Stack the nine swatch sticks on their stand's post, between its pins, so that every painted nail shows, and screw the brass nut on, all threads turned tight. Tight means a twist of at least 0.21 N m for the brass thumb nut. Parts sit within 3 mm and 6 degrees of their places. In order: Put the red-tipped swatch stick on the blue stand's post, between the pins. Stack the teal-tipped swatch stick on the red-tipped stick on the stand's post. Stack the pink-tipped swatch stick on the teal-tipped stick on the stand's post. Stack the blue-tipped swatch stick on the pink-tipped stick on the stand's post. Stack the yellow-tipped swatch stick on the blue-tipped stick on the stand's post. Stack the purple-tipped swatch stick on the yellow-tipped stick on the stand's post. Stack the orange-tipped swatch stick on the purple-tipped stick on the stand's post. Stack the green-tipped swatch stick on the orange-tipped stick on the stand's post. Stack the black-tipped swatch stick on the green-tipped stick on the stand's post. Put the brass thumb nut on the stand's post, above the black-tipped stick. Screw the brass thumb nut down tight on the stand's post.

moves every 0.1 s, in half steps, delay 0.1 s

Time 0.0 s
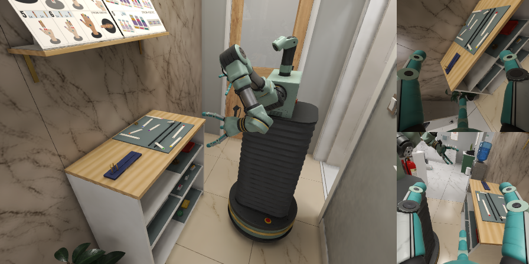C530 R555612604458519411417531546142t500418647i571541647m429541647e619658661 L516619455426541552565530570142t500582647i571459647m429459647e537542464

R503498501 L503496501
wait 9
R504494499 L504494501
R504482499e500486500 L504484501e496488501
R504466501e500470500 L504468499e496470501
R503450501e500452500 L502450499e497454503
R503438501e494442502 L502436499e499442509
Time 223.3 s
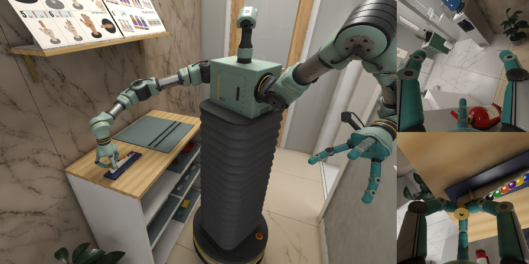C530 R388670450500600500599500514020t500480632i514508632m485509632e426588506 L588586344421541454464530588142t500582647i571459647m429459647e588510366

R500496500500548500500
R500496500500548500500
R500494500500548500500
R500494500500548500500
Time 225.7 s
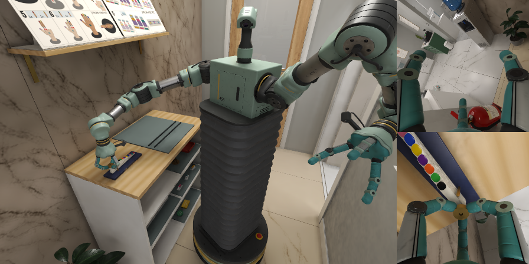C530 R387670449500600500498500400020t500479632i514507631m485508632e427592505 L588587343421541454464530588142t500582647i571459647m429459647e588510366

R499494504500548500500
R499494504500548500500
R499494504498548501500
R499494504498548501500
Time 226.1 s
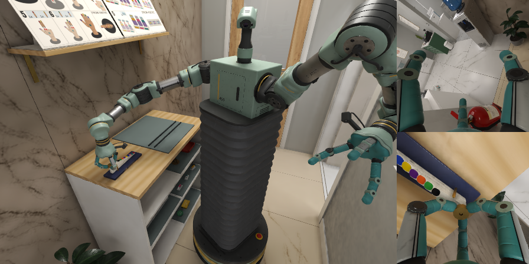C530 R387670449500600501469501405020t500479632i514507631m485508632e427592505 L588587343421541454464530588142t500582647i571459647m429459647e588510366

R499494504498546501500
R499494504500534500500
hold
Ri491492493
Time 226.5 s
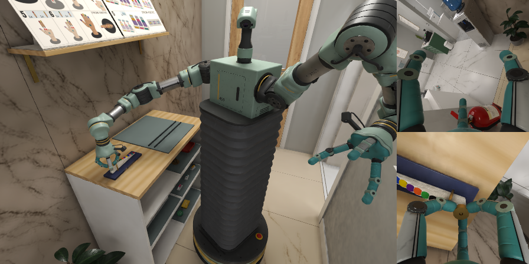C530 R387670449500600500447500415020t500479632i514507632m485508632e427593505 L588587343421541454464530588142t500582647i571459647m429459647e588510366

hold
hold
R502492506498498501500t500506497i495496496m505494496
R503492508498490501500t500499500i499500500m501500500
R503490508498452501500t500498500i501501500m499501500
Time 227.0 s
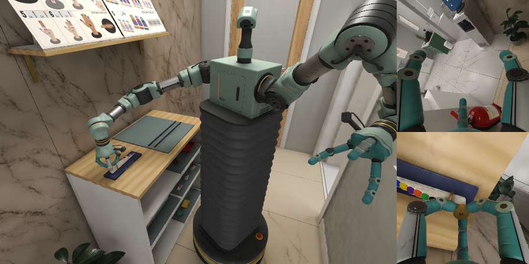C530 R387670450500600500446500416021t500478633i515508632m485509632e427593506 L588587343421541454464530588142t500582647i571459647m429459647e588510366

R503492508498410501500t500497499i502501499m498501499
R503492508500378500500t500496500i503500499m497501499
R504496505500366500500t500497500i505501499m495502500
R502496506500364500500t500499500i505501499
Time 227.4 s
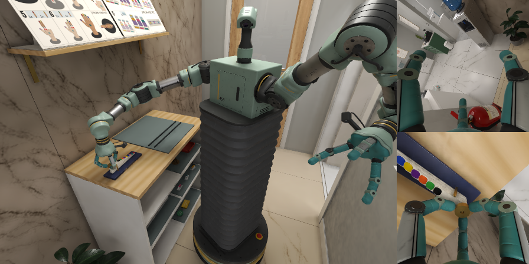C530 R387669450500600500504500400030t500474633i519510632m482510632e426591506 L588587344421541454464530588142t500582647i571459647m429459647e588510366

R501498504500364500500i504502500m497502501
R501496502500364500500t500501500i501502500
R503496501500364500500
R503496501500364500500
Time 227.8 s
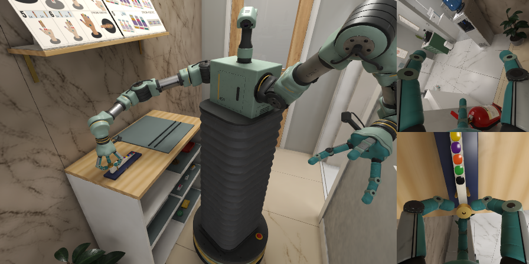C530 R387669450500600500568500427034t500475632i522512632m479512633e426589506 L587587343421541454464530588142t500582647i571459647m429459647e588510366

R503496501500364500500
R501496502500364500500
R503498503500364500500
R503498503500364500500
